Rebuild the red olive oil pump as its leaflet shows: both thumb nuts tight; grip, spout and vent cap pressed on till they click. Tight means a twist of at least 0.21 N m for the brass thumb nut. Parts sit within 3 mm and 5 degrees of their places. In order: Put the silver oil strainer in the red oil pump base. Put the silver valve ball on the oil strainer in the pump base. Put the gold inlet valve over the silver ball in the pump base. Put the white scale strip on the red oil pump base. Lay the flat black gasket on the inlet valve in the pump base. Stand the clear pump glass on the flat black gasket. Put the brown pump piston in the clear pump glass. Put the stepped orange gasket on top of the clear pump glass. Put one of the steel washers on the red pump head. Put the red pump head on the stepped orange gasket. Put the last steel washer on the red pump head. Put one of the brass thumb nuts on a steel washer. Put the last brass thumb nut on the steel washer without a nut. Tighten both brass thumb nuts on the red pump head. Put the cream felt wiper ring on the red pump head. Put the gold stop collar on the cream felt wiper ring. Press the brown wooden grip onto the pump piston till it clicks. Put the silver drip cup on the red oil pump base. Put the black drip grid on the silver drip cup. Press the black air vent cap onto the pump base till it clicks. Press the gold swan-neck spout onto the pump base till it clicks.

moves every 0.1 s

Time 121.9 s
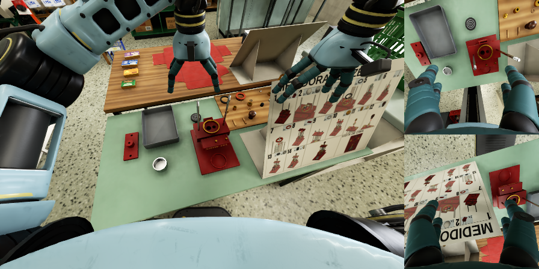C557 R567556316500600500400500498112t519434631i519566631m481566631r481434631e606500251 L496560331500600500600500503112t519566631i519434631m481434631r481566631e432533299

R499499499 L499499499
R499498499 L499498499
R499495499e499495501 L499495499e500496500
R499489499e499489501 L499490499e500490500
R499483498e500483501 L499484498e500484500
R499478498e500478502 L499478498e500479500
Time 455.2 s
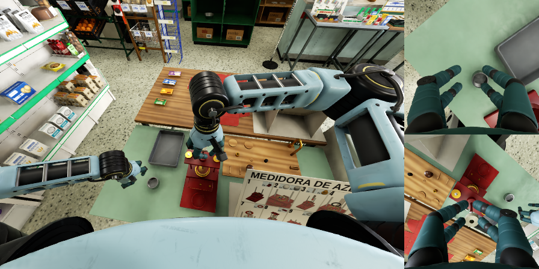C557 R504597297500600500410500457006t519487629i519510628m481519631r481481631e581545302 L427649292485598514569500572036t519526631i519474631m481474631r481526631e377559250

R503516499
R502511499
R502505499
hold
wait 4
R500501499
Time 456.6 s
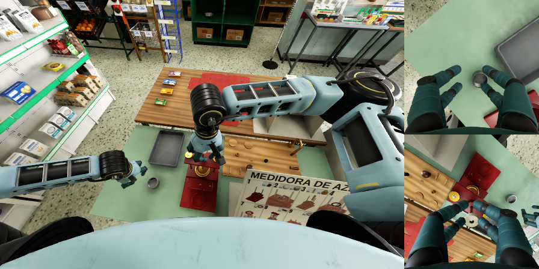C557 R504603297500600500410500457006t519487629i519510628m481519631r481481631e581548302 L427649292485598514569500572036t519526631i519474631m481474631r481526631e377559250

hold
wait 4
R501509499
R501518499
R501525498
R501525499
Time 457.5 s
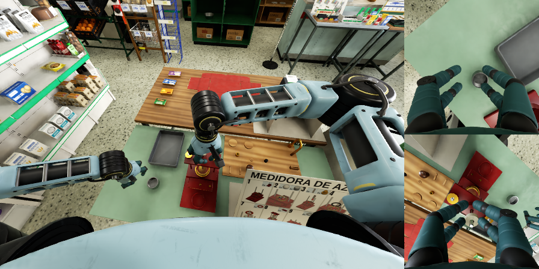C557 R504608297500600500410500457006t519487629i519510628m481519631r481481631e581551302 L427649292485598514569500572036t519526631i519474631m481474631r481526631e377559250

R501521499
R501515499
R501509498
hold
hold
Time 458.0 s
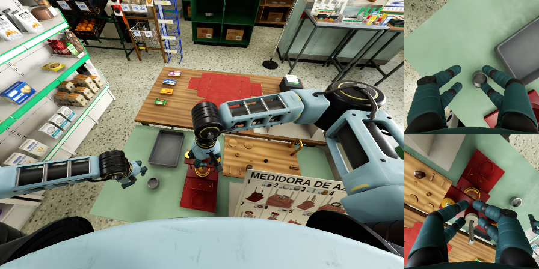C557 R504615297500600500410500457006t519487629i519510628m481519631r481481631e580554302 L427649292485598514569500572036t519526631i519474631m481474631r481526631e377559250

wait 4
Rt500499500i500502500m500492497r500509497
Rt500493501i500508502m500498499r500502499
Rt500488502i500515503m500505500r500495500
Rt500487502i500516503m500508501r500492501
Rm500508501r500492501
Rt500496500m500505500r500495500
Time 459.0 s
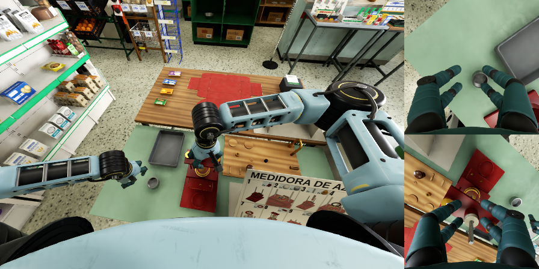C557 R504615297500600500410500457034t518474631i519525631m481525631r481474631e580554302 L427649292485598514569500572036t519526631i519474631m481474631r481526631e377559250

Rm500502500r500498500
Ri500501500
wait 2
R501491499
R501482499
R501476499
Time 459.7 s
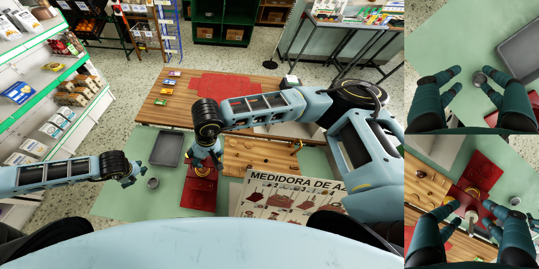C557 R504611297500600500410500457038t519473631i519527631m481527631r481472631e581553302 L427649292485598514569500572036t519526631i519474631m481474631r481526631e377559250

R501476499
R501475499
R502475499
R507474502
R513474506
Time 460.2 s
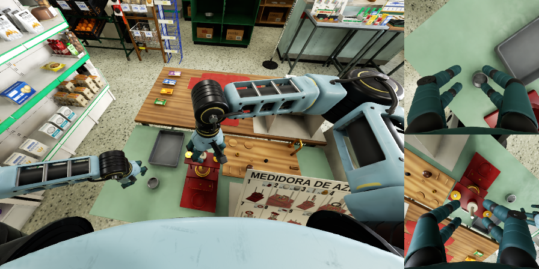C557 R505601297500600500410500457038t519473631i519527631m481527631r481472631e581548301 L427649292485598514569500572036t519526631i519474631m481474631r481526631e377559250

R527483515
R539495524
R546512529
R547526530
R544537528
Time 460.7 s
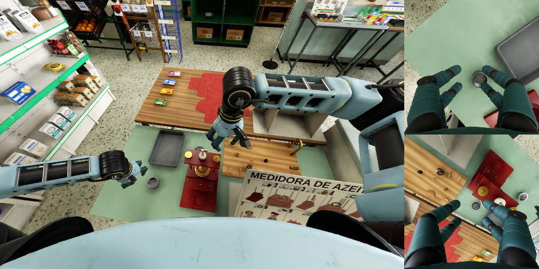C557 R522602309499600500410499457038t519473631i519527631m481527631r481472631e596548295 L427649292485598514569500572036t519526631i519474631m481474631r481526631e377559250

R541543525500499499500
R538548522
R536551520
R533554517e515514486
R531556515
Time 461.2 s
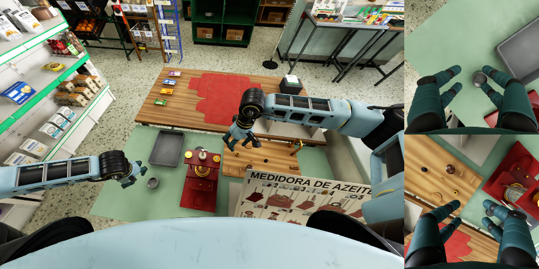C557 R538624319500600499410499456038t519473631i519527631m481527631r481472631e606556287 L427649292485598514569500572036t519526631i519474631m481474631r481526631e377559250

R529557513
R528559511
R525560508
R523561507501499500500
R520559506
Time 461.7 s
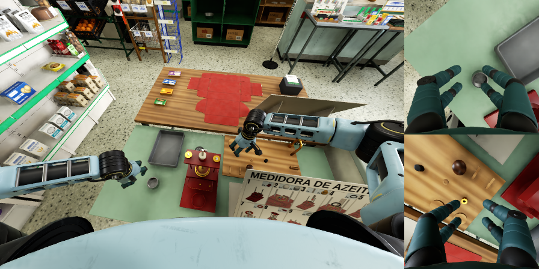C557 R550651324500600499410499456038t519473631i519527631m481527631r481472631e607565284 L427649292485598514569500572036t519526631i519474631m481474631r481526631e377559250

R518556506
R514547504
R510536503
R506521502
hold
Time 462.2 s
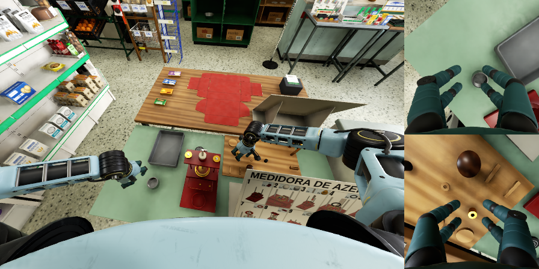C557 R555668326500600499411500455038t519473631i519527631m481527631r481472631e604573283 L427649292485598514569500572036t519526631i519474631m481474631r481526631e377559250

hold
hold
R500500499
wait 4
R499499499
hold
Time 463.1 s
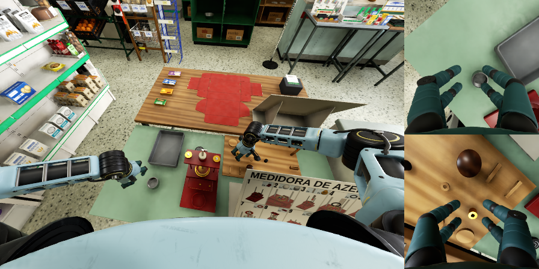C557 R555668326500600500411500455038t519473631i519527631m481527631r481472631e604573283 L427649292485598514569500572036t519526631i519474631m481474631r481526631e377559250

R499499499
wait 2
R500500499
R500501499i500499500m500499500r500501500
R500506499t500504499i500493498m500493498r500507498e497499503
R499512499t500501500i500499500m500499500r500501500
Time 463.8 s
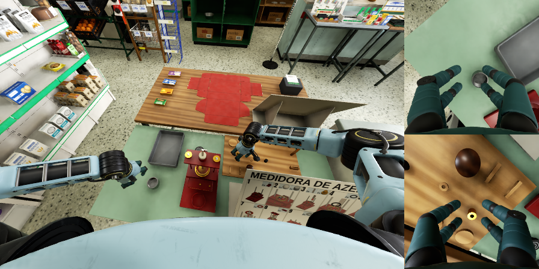C557 R554669326500600500411500455033t519475631i519524631m481524630r481475631e604573284 L427649292485598514569500572036t519526631i519474631m481474631r481526631e377559250

R499516499t500505499i500493498m500493498r500507498
R499517499t500500501i500501501m500501501r500499501
R500511499
R500505499
Rt500499500
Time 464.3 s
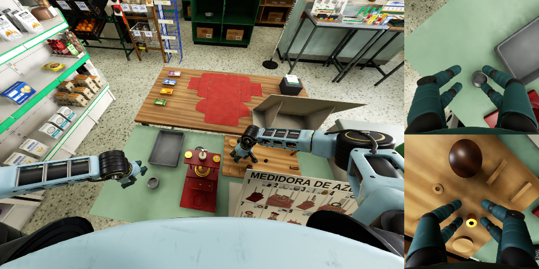C557 R554675326500600500411500455033t518475631i519524631m481524631r481475631e601575285 L427649292485598514569500572036t519526631i519474631m481474631r481526631e377559250

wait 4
Rt500512500i500488500m500488500r500513500
hold
Rt500507500i500494500m500494500r500506500
Rt500505498i500492497m500492497r500508497
Rt500507496i500487494m500486494r500514494
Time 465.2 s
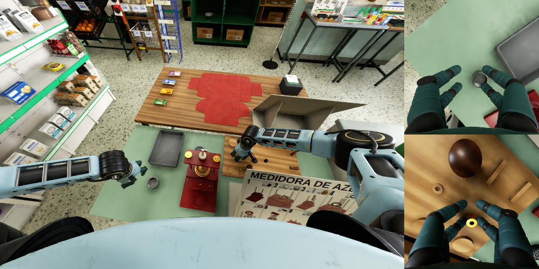C557 R554675326500600500411500455013t518485631i519515631m481516631r481484632e601575285 L427649292485598514569500572036t519526631i519474631m481474631r481526631e377559250

Rt500511495i500481491m500480491r500520491
Ri500485493
Ri500492496
Ri500493497
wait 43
R500492499
R500483499
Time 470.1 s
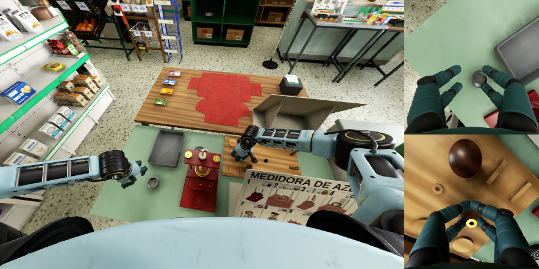C557 R554674326500600500411500455000t519492628i519504627m481515631r481485631e601575285 L427649292485598514569500572036t519526631i519474631m481474631r481526631e377559250

R498471499
R496461498
R491451497
R488445496
R483442494
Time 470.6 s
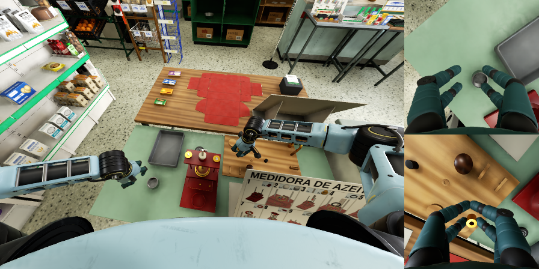C557 R551656325500600501410500455000t519492628i519504627m481515631r481485631e606568283 L427649292485598514569500572036t519526631i519474631m481474631r481526631e377559250

R479442492
R475443491e498480508
R472445490499499500500e494480511
R470447487499498500500
R468449485
